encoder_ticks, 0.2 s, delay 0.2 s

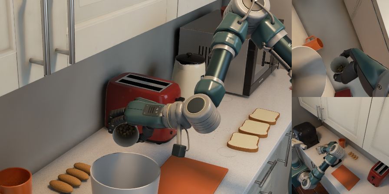R joints 128 8 -120 123 -139 81 -83, 527 69 270, 62 -26 -74, 76 43 48, 52, tips 15 13 124, 24 80 125, 6 81 126, -10 43 56, -22 41 51. Torso joints 734. Camera -28 1001 830, 43 -81 -39, -87 -49 4
3509,2144,679,3443,467,2973,1099,52,15,13,124,24,80,125,6,81,126,-10,43,56,-22,41,51,734

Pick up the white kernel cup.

3496,2103,640,3474,337,3015,1012,37,15,25,123,23,75,125,6,75,125,-10,43,55,-21,41,51,734
